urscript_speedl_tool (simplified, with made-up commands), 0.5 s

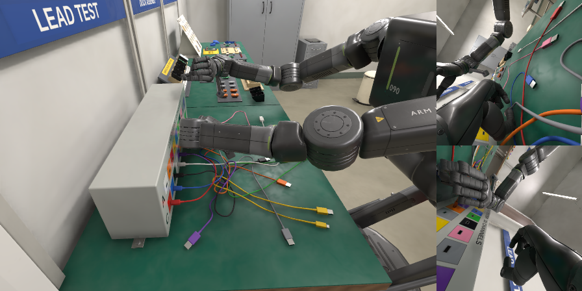R -113 224 701, -88 -2 -47, 46 -22 -86, 10, tips 17 29 107, 17 65 108, 6 44 74, -10 40 66, -21 40 60. L -41 425 651, -20 85 48, -49 34 -80, 6, tips 17 -32 106, 18 -62 108, 6 -44 74, -10 -40 66, -22 -39 60. Base. Camera 431, -1 56 83, 100 2 0

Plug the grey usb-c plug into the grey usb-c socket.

right: speedl(in_tool([0.000, 0.000, 0.000, 0.00, 0.00, 0.00]), a=5)
right: rq_move(227)
right: set_thumb([0.000, 0.000, 0.000])
right: set_index([0.000, 0.000, 0.000])
right: set_middle([0.000, 0.000, 0.000])
right: set_ring([0.000, 0.000, 0.000])
right: set_little([0.000, 0.000, 0.000])
left: speedl(in_tool([0.000, 0.003, -0.001, -0.16, 0.01, 0.11]), a=5)
left: rq_move(239)
left: set_thumb([0.000, 0.000, 0.000])
left: set_index([0.000, 0.000, 0.000])
left: set_middle([0.000, 0.000, 0.000])
left: set_ring([0.000, 0.000, 0.000])
left: set_little([0.000, 0.000, 0.000])
set_base([0.000, 0.000, 0.000])
